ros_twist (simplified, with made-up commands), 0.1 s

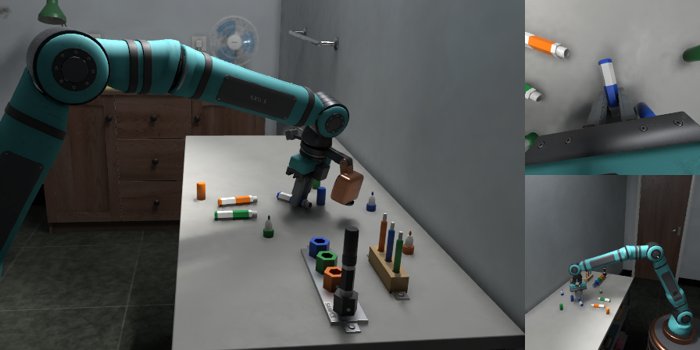R 840 208 17, -14 22 -97, 84 54 0, 21. Camera 379 -904 478, 30 90 -32, 95 -30 3

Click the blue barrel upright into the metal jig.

twist: {linear: {x: -0.034, y: -0.115, z: 0.072}, angular: {x: -0.18, y: -0.09, z: 0.00}}
gripper: {position: 0.000}
